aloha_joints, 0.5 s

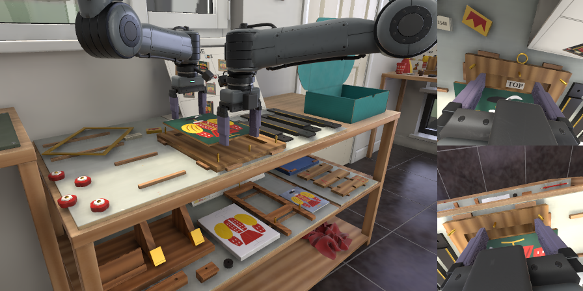R joints -10 12 -63 103 66 -87 142, 190 -41 79, -2 -1 -100, -58 82 1, 94. L joints 3 -2 -27 85 30 -87 32, 418 101 82, 2 1 -100, 58 -82 0, 94. Torso joints 626. Base. Camera -508 46 326, 93 -4 -36, -5 -100 -1
[0.049, -0.029, -0.471, 1.485, 0.529, -1.526, 0.560, 1.00, -0.175, 0.212, -1.107, 1.803, 1.161, -1.520, 2.482, 1.00, 0.626, 0.000, 0.000, 0.000]

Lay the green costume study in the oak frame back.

[0.126, -0.133, -0.424, 1.273, 0.488, -1.424, 0.570, 1.00, -0.319, 0.081, -0.786, 1.745, 0.975, -1.370, 2.334, 1.00, 0.626, 0.000, 0.000, 0.000]
